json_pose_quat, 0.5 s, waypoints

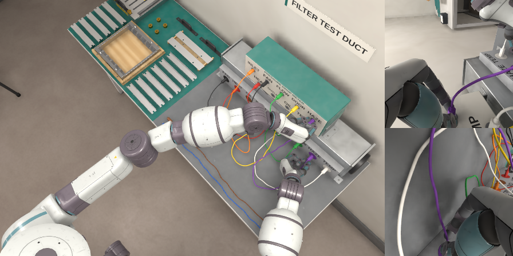R 1074 -248 49, 87 -20 -44, 1 92 -39, 0, tips 21 45 153, 24 72 155, 9 55 93. L 1120 -176 276, 87 -3 -49, 3 100 0, 0, tips 22 -44 153, 25 -72 154, 9 -55 78. Base. Camera 546 -370 1479, 18 37 -91, 75 -65 -12
{"right": {"position": [1.074, -0.248, 0.049], "rotation": [0.498, -0.096, 0.844, -0.174], "gripper": 0.000, "thumb": [0.021, 0.045, 0.153], "index": [0.024, 0.072, 0.155], "middle": [0.009, 0.055, 0.093]}, "left": {"position": [1.120, -0.176, 0.276], "rotation": [0.503, 0.013, 0.864, -0.009], "gripper": 0.000, "thumb": [0.022, -0.044, 0.153], "index": [0.025, -0.072, 0.154], "middle": [0.009, -0.055, 0.078]}, "base": [0.000, 0.000, 0.000]}

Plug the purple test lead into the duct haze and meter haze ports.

{"right": {"position": [1.085, -0.248, 0.046], "rotation": [0.497, -0.096, 0.845, -0.173], "thumb": [0.023, 0.054, 0.151], "index": [0.026, 0.064, 0.153], "middle": [0.009, 0.054, 0.090]}, "left": {"position": [1.128, -0.176, 0.272], "rotation": [0.504, 0.013, 0.864, -0.009], "thumb": [0.025, -0.076, 0.139], "index": [0.030, -0.041, 0.140]}}
